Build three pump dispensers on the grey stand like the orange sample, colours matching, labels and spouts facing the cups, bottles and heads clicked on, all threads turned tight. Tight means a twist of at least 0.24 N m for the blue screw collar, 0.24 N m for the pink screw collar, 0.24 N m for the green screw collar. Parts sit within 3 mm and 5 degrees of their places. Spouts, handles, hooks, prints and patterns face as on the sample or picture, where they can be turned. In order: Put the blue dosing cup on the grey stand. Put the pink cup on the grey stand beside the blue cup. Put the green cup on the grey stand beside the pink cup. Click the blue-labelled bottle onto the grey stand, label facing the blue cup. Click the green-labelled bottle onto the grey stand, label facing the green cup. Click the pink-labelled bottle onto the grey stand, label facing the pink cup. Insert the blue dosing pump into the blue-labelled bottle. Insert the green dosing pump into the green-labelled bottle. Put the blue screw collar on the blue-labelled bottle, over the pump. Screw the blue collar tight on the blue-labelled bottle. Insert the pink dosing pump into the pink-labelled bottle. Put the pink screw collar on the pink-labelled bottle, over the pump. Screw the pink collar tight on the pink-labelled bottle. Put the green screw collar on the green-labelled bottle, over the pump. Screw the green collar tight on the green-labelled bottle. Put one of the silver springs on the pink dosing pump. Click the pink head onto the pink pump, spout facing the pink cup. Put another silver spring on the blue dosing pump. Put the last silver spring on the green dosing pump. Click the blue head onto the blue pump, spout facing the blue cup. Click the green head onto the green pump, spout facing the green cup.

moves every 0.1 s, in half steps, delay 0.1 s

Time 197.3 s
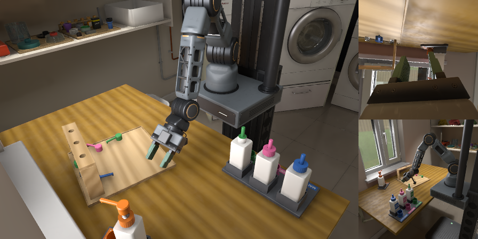C533 R469643401446565446580520444044e514534462

R379516562469558512500
R380514568471556516500
R384510572471552518500
R386510572473548519500
R386508570477544519500
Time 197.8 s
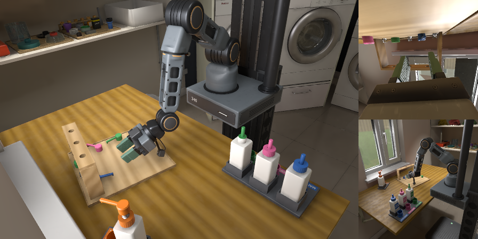C533 R438647418417544465542507409044e500545459

R399510555483534515500
R416510536489522511500
R419516514
R414524495498504502500
R421526488
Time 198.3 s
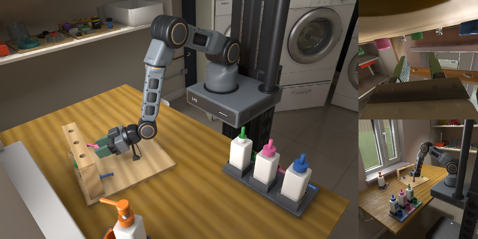C533 R414650427407532480521500402044e487557461

R439522487
R466512492
hold
R498500498
hold
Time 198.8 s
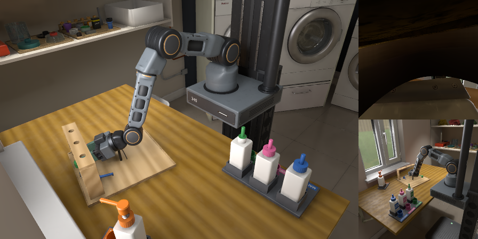C533 R403654425407532481520499402044e481565463

hold
R488506493502498498500
R471512488502498496500
R461516488
R464514490
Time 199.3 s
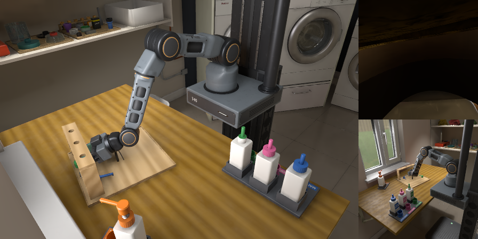C533 R399655423408533480521500402044e480567463

R478506495
hold
hold
R500500500500500500497
R500500500500500500496
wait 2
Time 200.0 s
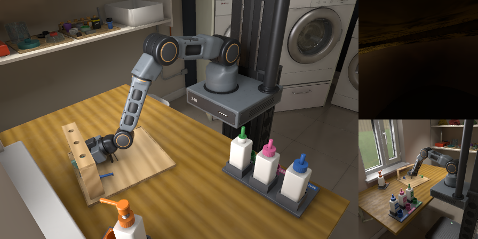C533 R395657422408533480521500402044e479571463

hold
R500500500500500500497
hold
R500500500500500500497
hold
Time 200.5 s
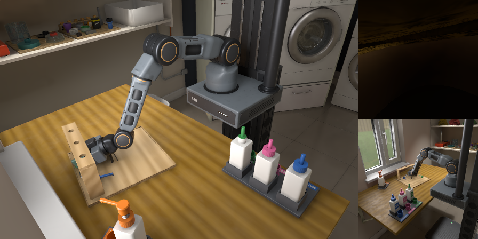C533 R395656422408533480521500402036e479571463

hold
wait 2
R522492505
R547484511
R581470516
R603464522
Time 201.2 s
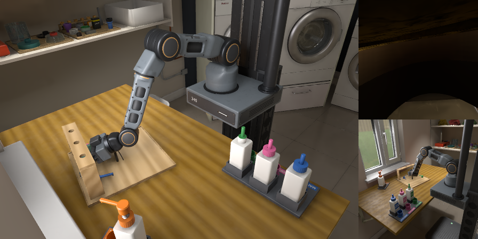C533 R401654424408533480521500402035e480567463

R619460522502498498500
R625464523504496496500
R629470525510496495500
R631474529516496493500
R628470535518498493500
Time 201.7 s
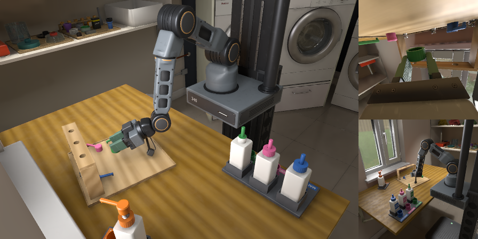C533 R433646430410537479524504403035e494549461

R626464539518500495500
R624458533518500499500
R625452521518496503500
R624446505514492507500
R623442489507488510500
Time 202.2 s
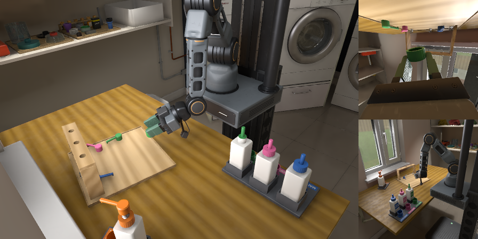C533 R465635438411541483527519406035e514533462

R618438474501484512500
R614434462497482514500
R615436454491484512500
R615442448488486505500
R615446444486488501500
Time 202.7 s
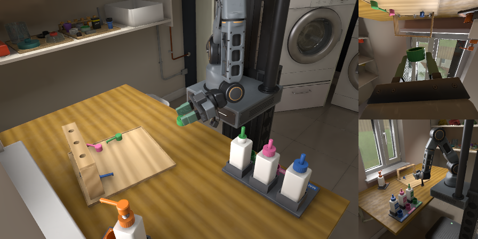C533 R496619430410532470537520409035e538524469

R617450444486492499500
R621458444486496495500
R621462444484498491500
R613468444485494487500
R601476445487490489500
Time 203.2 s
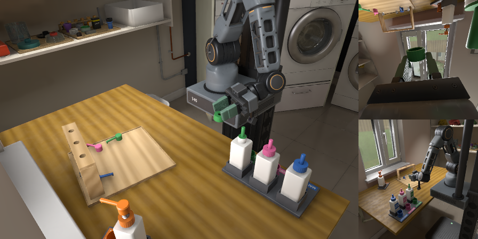C533 R526608416413530461543507410035e551521476

R572496458490492493500
R544512472496494498500
R519514487
hold
hold
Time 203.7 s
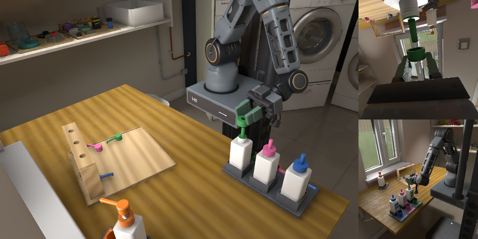C533 R539608409416532455548501412035e558523474

hold
R498514500
R500528500
R500536500
R500536498
R500534500
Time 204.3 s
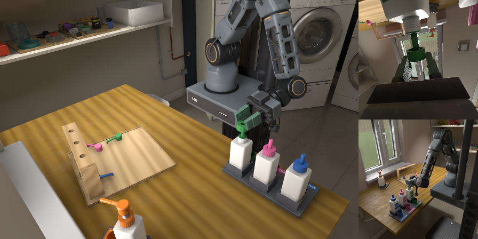C533 R539613409416532455547501412035e559526471

R500534500
R500530500
R498520500500500500497
R500510500500500500509
R500506500
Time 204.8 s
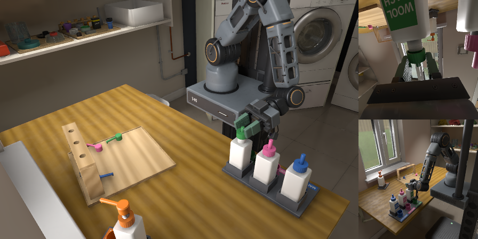C533 R539620409416532455547500412035e562530466

hold
hold
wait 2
R498498500500500500510
R498498500500500500509
hold
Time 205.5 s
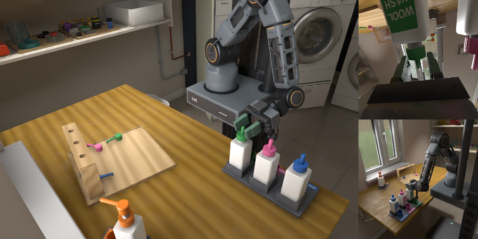C533 R539621408416532455548500412044e562530466

hold
hold
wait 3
R500478502
R500454500
R500442498502496500500
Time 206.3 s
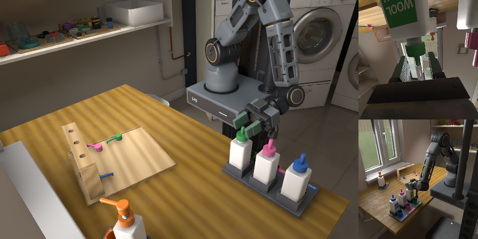C533 R539618408416532455548501412044e562529467

R502446492508492500500
R509462480520480505500
R518480469529468512500
R524492463537458516500
R526494459541452520500
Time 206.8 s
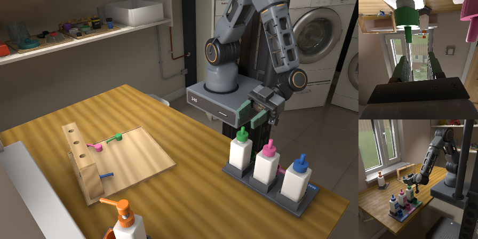C533 R542608404423535446562517423044e557523475

R528492461541450522500
R530490464541448526500
R530490466538448530500
R530488466536448532500
R530488468534446534500
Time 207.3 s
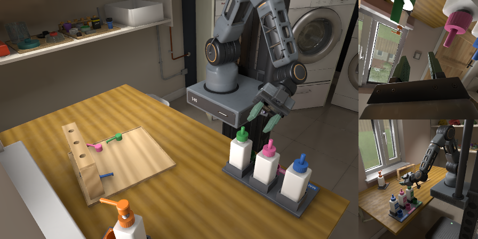C533 R549606394443542429578554469044e554520478

R532488472532446536500
R531488476528446540500
R531488476526444541500
R533490480526442541500
R535492482526442541500
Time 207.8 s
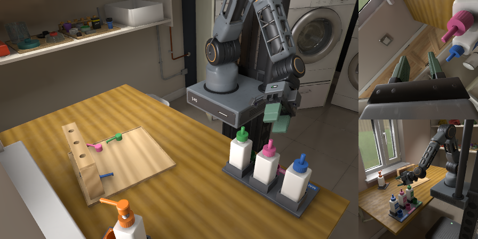C533 R558603387466547418556580522044e551519481

R533494486524442545500
R529492486519442547500
R525490489515442549500
R523490491515442551500
R520492495513444551500
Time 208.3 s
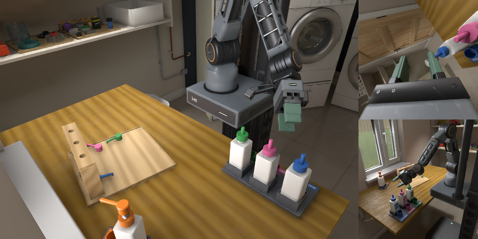C533 R565600384489552415499585553044e549517484

R520494497511442553500
R518494499509442553500
R516496499507440552500
R512498501507440554500
R508502504507440556500
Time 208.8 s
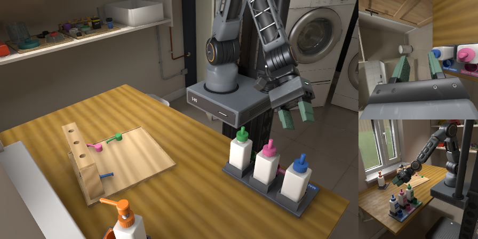C533 R570599383507558419436565541044e547516485

R506504506505438556500
R504504508505438554500
R501504510503446548500
R499504510502452540500
R497508510502452538500
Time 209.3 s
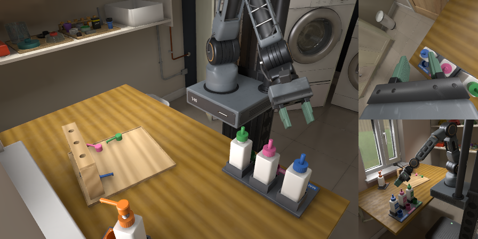C533 R571600385518567428403525499044e545516486

R493510512502444544500
R491514516501436548500
R489514517501432550500
R487514519503430552500
R481516521503428552500
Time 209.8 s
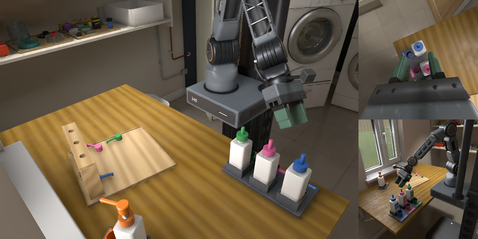C533 R569603389524577441416486448044e543516486

R477518523503426548500
R473518525506424546500
R471516526506424546500
R466516528508422544500
R462518530510422543500
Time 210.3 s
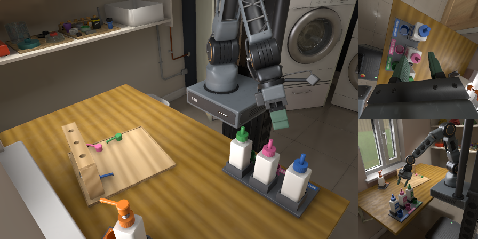C533 R563607395522589460479464409044e542516485

R458516532512420539500
R456514534512418537500
R452514535516418535500
R450514535518418533500
R450510533521420527500
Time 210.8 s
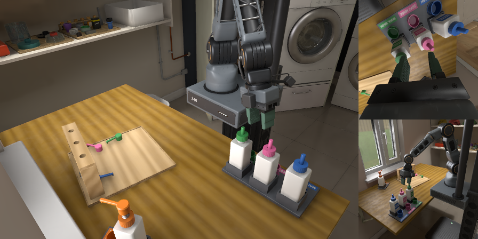C533 R551611404512598484555480419044e540517483

R452510531521428523500
R465524524515448515500
R477540515510470509500
R490550505506488504500
R498548502
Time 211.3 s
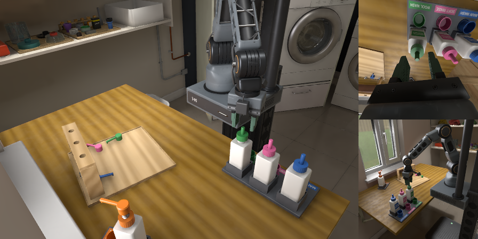C533 R542618410501600500588499453044e539518479

R502532500500500500500
hold
hold
R500500500
R500512500
R500524500500500500497
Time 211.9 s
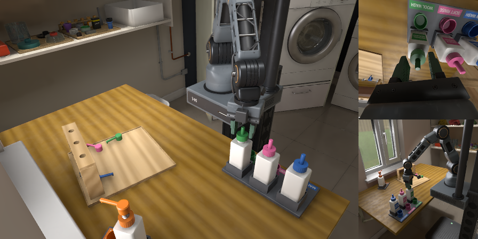C533 R542623410501600501588500453044e539520475

R500520500
hold
hold
hold
R500500500500500500497
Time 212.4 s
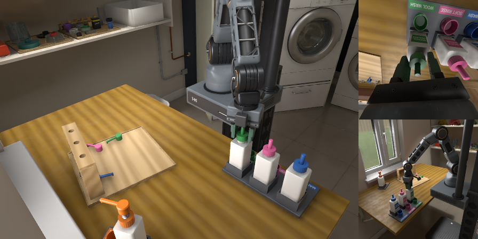C533 R542626410500600501588500453041e539521473

hold
R500500500500500500497
hold
R500500500500500500497
hold
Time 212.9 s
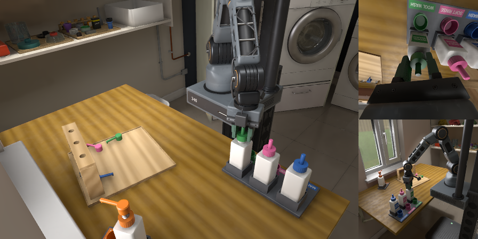C533 R542626410500600501588500453035e539521473

hold
R500500500500500500496
R500500500500500500509
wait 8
R500502500500548500500
R500502500500594500500
R500502500500618500500
R500502500500620500500
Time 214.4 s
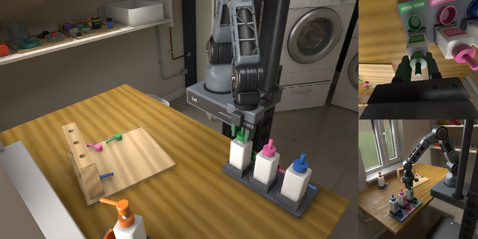C533 R542626410500600501562500421035e539521473

R498502500500620500500
R498502500500618500500
R498502500500618498500
R498502500500618498500
R500502500502620500500
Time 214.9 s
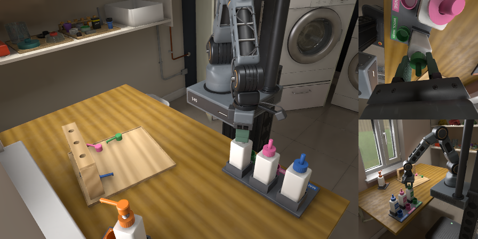C533 R542627410501600500461501408035e539521473

R500504500502620500500
R500504500500618500500
R500502500500620500500
R500502500500620498500
R500502500500620498500
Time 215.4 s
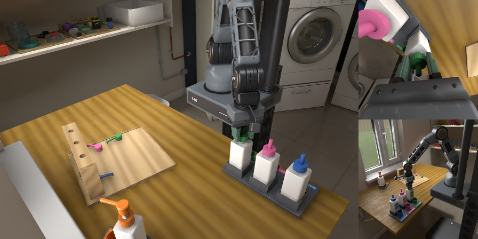C533 R542627410500600501401500490035e539521473

R500502500500618498500
R500502500500618500500
R500502500500620500500
R500502500500620498500
R500502500500618498500
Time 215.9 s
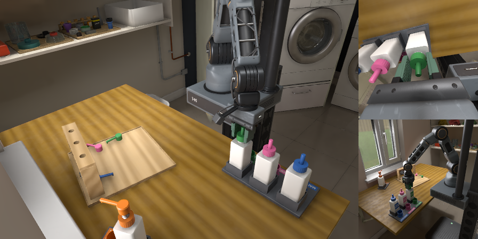C533 R542627410500600501443500582035e539521473

R500502500500618500500
R500502500500620500500
R500502500500620500500
R500502500500620500500
R500502500500618500500
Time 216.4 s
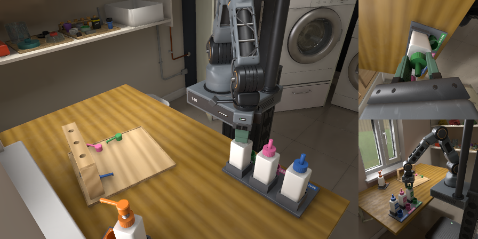C533 R542627410500600501543499590035e539521473

R500502500500618500500
R500502500500612500500
R500502500500572500500
R500502500500530500500
hold
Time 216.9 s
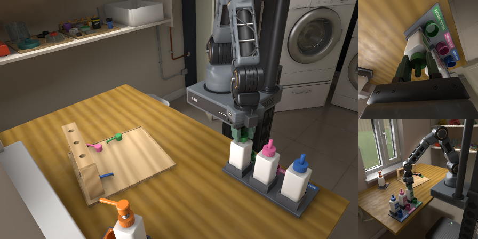C533 R542627410500600501596499527035e539521473

hold
R500502500500498500510
R500502500500498500504
hold
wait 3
R500500500500492500500
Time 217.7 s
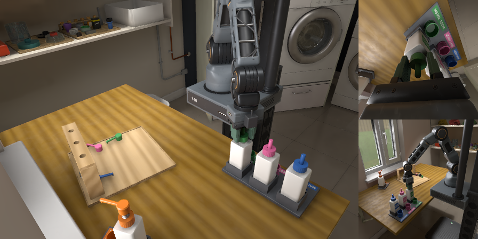C533 R542627410500600501596499527039e539522473

R500498500500456500500
R500498500500416500500
R500498500500394500500
R500498500500392500500
R500500500500390500500
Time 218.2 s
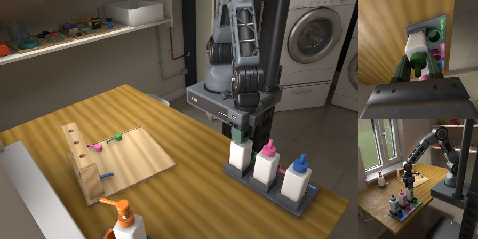C533 R542627410500600501572499569039e539522473

R500500500500390500500
R498500500500390500500
R498500500500390500500
R500500500500390500500
R500500500500390500500
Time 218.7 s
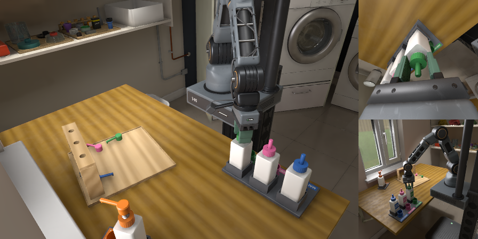C533 R542627410500600501483499598039e539521473

R500500500500390500500
R500500500500390500500
R500500500500390500500
R500500500500390500500
R498500500500390500500
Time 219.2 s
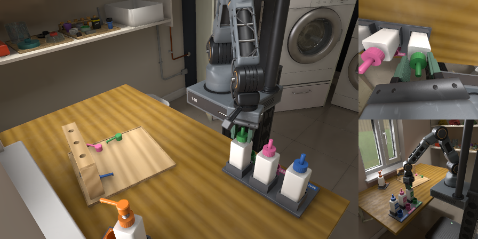C533 R542627410500600501408500540039e539521473

R498500500500390500500
R500500500500390500500
R500500500500390500500
R500500500500390500500
R500500500500396500497
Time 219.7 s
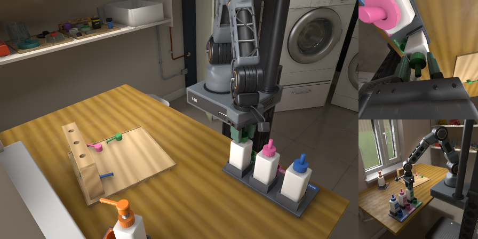C533 R542627410501600501416501446039e539522473

R500500500500432500500
R500500500500474500496
hold
R498500500500500500497
hold
hold
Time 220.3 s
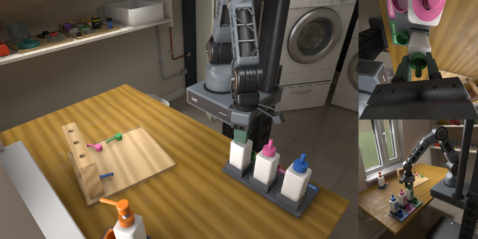C533 R542627410501600501452501412035e539522473

R498500500500500500496
R500500500500500500509
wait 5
R498500500500544500500
R498502500500588500500
R498502500500608500500
R498502500500610500500
